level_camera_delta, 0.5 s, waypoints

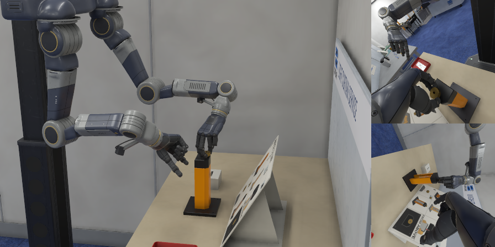R -19 609 1565, 63 77 -12, 19 0 98, 60, tips 15 -4 125, 15 98 125, 6 43 74, -10 41 66, -22 39 60. L 67 650 1812, 0 100 0, 60 0 80, 22, tips 15 -28 124, 24 -65 125, 6 -65 125, -10 -43 56, -22 -41 51. Base. Camera 871, 0 29 96, 100 1 0

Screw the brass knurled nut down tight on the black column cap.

R500500500500500500500t500500500i500500500m500500500r500500500l500500499 L499500500500570501485t501483495i499509498m500508497r500500500l500500500
